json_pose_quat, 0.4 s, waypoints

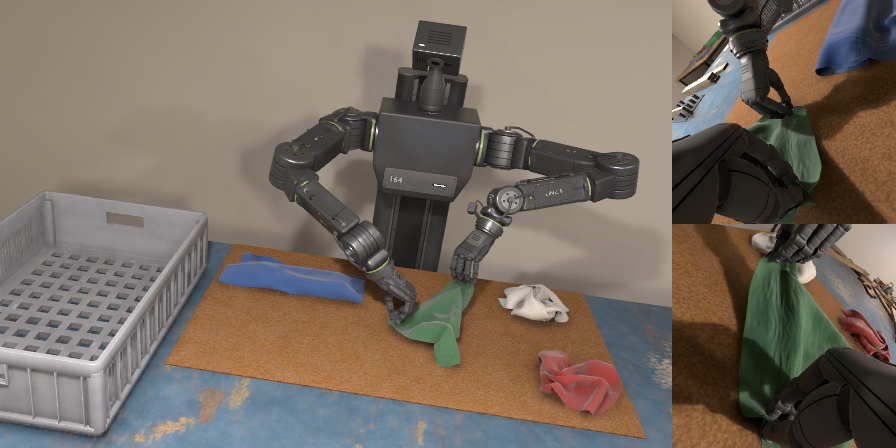R 555 -24 13, 0 0 -100, -3 100 0, 0, tips 12 30 105, 19 43 106, 3 41 106, -11 38 103, -23 40 91. L 439 114 72, 0 0 -100, -77 64 0, 0, tips 16 -39 103, 19 -50 105, 5 -40 106, -10 -38 102, -23 -40 92. Base. Camera 1856 -92 807, -91 -6 -41, -11 99 10
{"right": {"position": [0.555, -0.024, 0.013], "rotation": [0.000, -0.017, 1.000, 0.001], "gripper": 0.000, "thumb": [0.012, 0.030, 0.105], "index": [0.019, 0.043, 0.106], "middle": [0.003, 0.041, 0.106], "ring": [-0.011, 0.038, 0.103], "little": [-0.023, 0.040, 0.091]}, "left": {"position": [0.439, 0.114, 0.072], "rotation": [0.001, -0.422, 0.907, -0.001], "gripper": 0.000, "thumb": [0.016, -0.039, 0.103], "index": [0.019, -0.050, 0.105], "middle": [0.005, -0.040, 0.106], "ring": [-0.010, -0.038, 0.102], "little": [-0.023, -0.040, 0.092]}, "base": [0.000, 0.000, 0.000]}

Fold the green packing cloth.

{"right": {"position": [0.555, -0.021, 0.011], "rotation": [-0.001, -0.017, 1.000, 0.000], "thumb": [0.014, 0.045, 0.101], "index": [0.017, 0.035, 0.103], "middle": [0.004, 0.037, 0.104], "ring": [-0.010, 0.039, 0.102], "little": [-0.023, 0.040, 0.092]}, "left": {"position": [0.440, 0.114, 0.072], "thumb": [0.015, -0.054, 0.096], "index": [0.017, -0.040, 0.102], "middle": [0.004, -0.033, 0.102], "ring": [-0.010, -0.039, 0.102]}}
